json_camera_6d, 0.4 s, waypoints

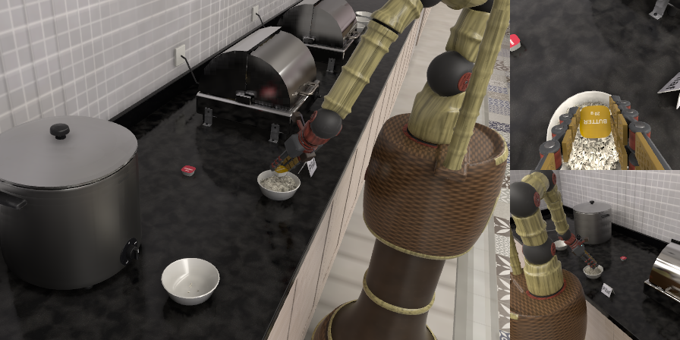R 82 -17 1554, -38 38 84, 86 -20 47, 38. Camera 887, 7 -85 -51
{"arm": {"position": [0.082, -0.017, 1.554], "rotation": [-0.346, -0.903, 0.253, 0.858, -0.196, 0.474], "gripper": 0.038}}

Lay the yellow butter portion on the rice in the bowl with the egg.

{"arm": {"position": [0.078, 0.003, 1.567], "rotation": [-0.354, -0.902, 0.248, 0.854, -0.203, 0.479], "gripper": 0.050}}
